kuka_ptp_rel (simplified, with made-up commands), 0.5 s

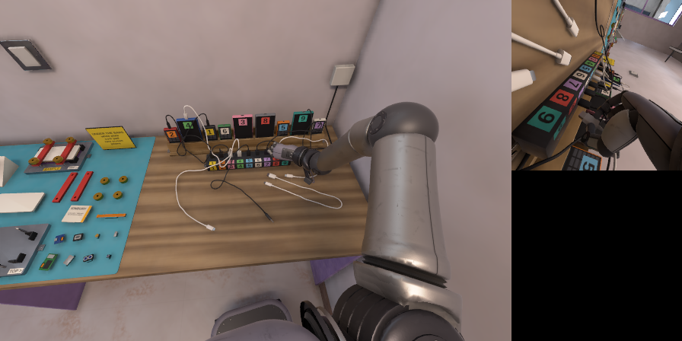R joints 113 32 3 89 -70 51 -49, 613 -230 921, 87 -9 -49, 20 97 17, 5, tips 16 26 91, 15 49 92, 6 38 53, -8 36 47. Torso joints 819. Base. Head -15 53. Camera 123 -22 1484, 58 -15 -80, -26 -97 0

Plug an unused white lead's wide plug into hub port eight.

PTP_REL {A1 -0.71, A2 -0.20, A3 0.13, A4 -1.11, A5 -0.44, A6 0.37, A7 0.56}
GRIP(0.0)
SET_thumb({thumb_x -1.0, thumb_y -5.0, thumb_z 3.0})
SET_index({index_x -1.0, index_y 5.0, index_z 3.0})
